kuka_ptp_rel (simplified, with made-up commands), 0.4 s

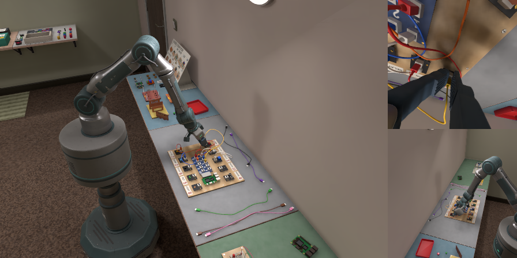R joints 48 45 116 91 18 -125, 459 -363 41, 44 -3 -90, 18 98 5, 9. Torso joints 222. Base. Camera -438 -1294 1063, 54 60 -58, 73 -68 -3

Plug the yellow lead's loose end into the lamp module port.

PTP_REL {A1 1.08, A2 1.86, A3 -1.48, A4 -2.01, A5 2.30, A6 1.78}
GRIP(4.3)
